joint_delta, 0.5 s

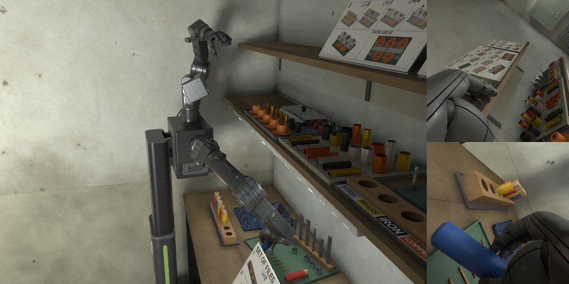R joints 60 74 -113 92 -23 50 23, 325 -295 877, 25 38 -89, -41 88 26, 25, tips 13 21 105, 20 58 105, 6 58 105, -8 33 49, -18 33 45. L joints 157 21 -63 81 124 -65 25, 180 -84 1701, 30 -53 -80, -18 79 -59, 81, tips 13 10 103, 18 -89 104, 3 -90 105, -11 -90 102, -24 -88 86. Torso joints 851. Base. Camera -227 -1563 1816, 23 92 -32, 97 -25 -2

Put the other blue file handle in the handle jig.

R383559548693592411177485t502518495i499491498m500491497r499502498l500502498 B500500500
